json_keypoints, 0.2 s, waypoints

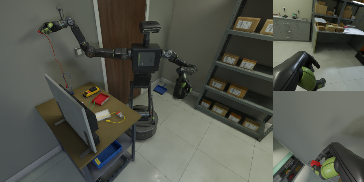R 236 -811 660, 84 -43 -33, -46 -89 0, 3, tips 18 34 124, 16 59 126, 7 45 62, -10 44 56, -22 42 50. L 484 270 241, 55 -45 -70, -63 -77 0, 19, tips 15 -23 124, 15 -71 125, 7 -44 74, -10 -40 66, -22 -39 59. Base. Camera 1308 -200 909, -80 8 -60, 7 100 3
{"right": {"points": [135.9, -758.7, 700.3, 241.7, -800.4, 660.2, 231.0, -821.0, 660.2], "thumb": [17.9, 33.6, 124.3], "index": [16.2, 58.7, 126.3], "middle": [6.8, 44.8, 62.2], "ring": [-10.1, 43.5, 55.7], "little": [-22.1, 41.7, 50.4]}, "left": {"points": [417.7, 324.0, 325.8, 471.3, 255.0, 241.2, 496.2, 285.4, 241.3], "thumb": [14.9, -22.9, 124.0], "index": [15.0, -70.7, 125.2], "middle": [6.7, -43.8, 73.9], "ring": [-9.8, -40.0, 65.9], "little": [-21.6, -39.4, 59.5]}, "base": [0.0, 0.0, 0.000]}

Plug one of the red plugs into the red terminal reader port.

{"right": {"points": [135.0, -756.3, 723.7, 241.0, -800.8, 688.0, 231.7, -818.5, 688.0], "thumb": [18.4, 52.1, 117.8], "index": [19.2, 38.2, 117.8], "middle": [6.7, 44.8, 63.0], "ring": [-10.2, 43.7, 55.6], "little": [-21.6, 41.7, 50.7]}, "left": {"points": [417.4, 323.8, 326.0, 471.1, 254.9, 241.5, 495.9, 285.0, 241.6], "thumb": [15.0, -23.0, 124.0], "index": [15.4, -70.9, 125.3], "middle": [6.6, -43.9, 74.1], "ring": [-9.9, -40.4, 65.8], "little": [-21.5, -39.4, 59.5]}, "base": [0.1, -0.1, 0.000]}
